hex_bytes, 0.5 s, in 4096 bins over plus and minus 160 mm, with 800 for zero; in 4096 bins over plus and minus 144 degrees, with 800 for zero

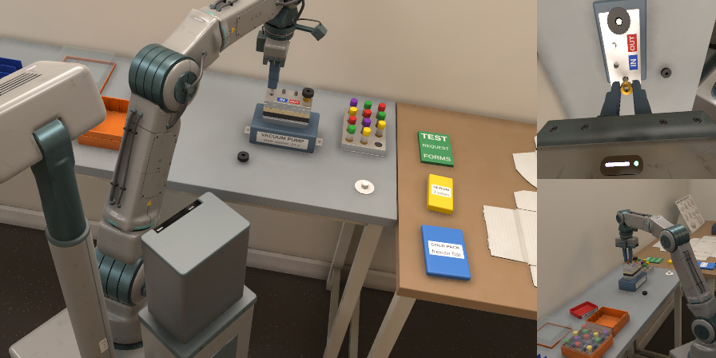R 81 768 1093, 0 100 -1, -15 -1 -99, 17. Base. Camera 931, 6 70 71, 100 -9 0

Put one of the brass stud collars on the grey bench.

733BB19008018068ECE8A800800800
